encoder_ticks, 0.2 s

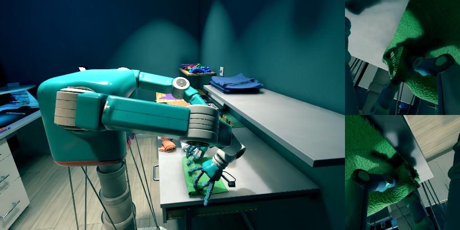R joints 83 26 -110 65 132 -82 -156, 380 -143 784, -64 -2 -77, -73 -29 62, 4, tips 0 -15 120, 83 0 119, 0 3 123, -78 0 121. L joints 84 15 -109 57 -44 81 28, 379 69 783, -63 -2 -77, 75 -25 -61, 8, tips 0 17 121, 78 0 121, 0 -5 122, -78 0 121. Torso joints 434. Base. Camera 273 -728 1298, 3 94 -33, 100 -5 -3
2988,2340,801,2793,3550,1119,271,4,0,-15,120,83,0,119,0,3,123,-78,0,121,2999,2223,806,2697,1553,2971,2371,8,0,17,121,78,0,121,0,-5,122,-78,0,121,434,0,0,2048

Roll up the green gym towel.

3014,2376,795,2878,3503,1199,317,34,0,-27,123,98,0,107,0,27,123,-91,0,114,3035,2249,792,2780,1514,2888,2421,34,0,27,123,90,0,114,0,-27,123,-92,0,112,434,0,0,2048
